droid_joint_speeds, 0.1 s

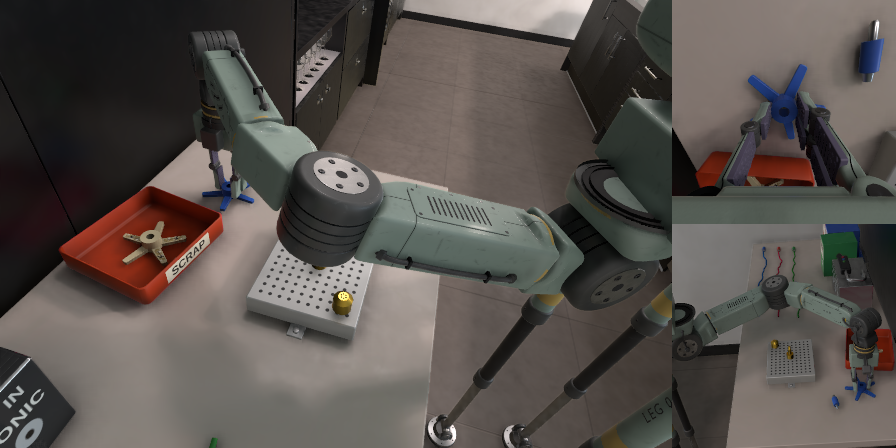R joints -14 103 89 77 -102 -94 -137, 768 -257 31, 0 -1 -100, -96 29 0, 29. Torso joints 606. Base. Camera 583 367 511, -4 -74 -67, -100 -3 9

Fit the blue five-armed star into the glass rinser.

[0.02, 0.09, -0.09, -0.08, -0.06, -0.13, 0.03, 0.99, 0.000, 0.000, 0.000, 0.00]
